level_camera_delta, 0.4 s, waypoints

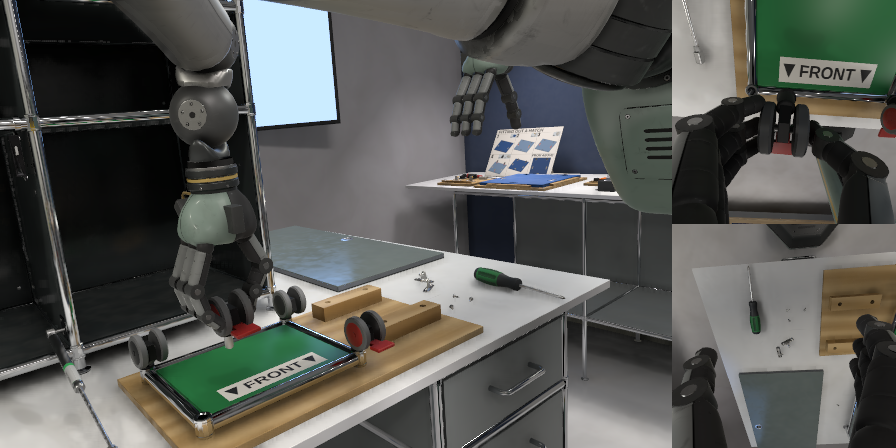R 279 25 963, 0 100 0, -78 0 -62, 126, tips 0 -75 145, 23 74 147, 0 74 147, -23 74 147. L -152 209 620, -1 100 3, 78 -1 62, 34, tips 0 26 144, 23 -26 147, 0 -26 147, -23 -26 147. Base. Camera 371, -2 19 98, 100 9 0

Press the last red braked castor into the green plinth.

R500500500 L477532439498500499485t500465483i500520493m500522493r500521493 B500500500
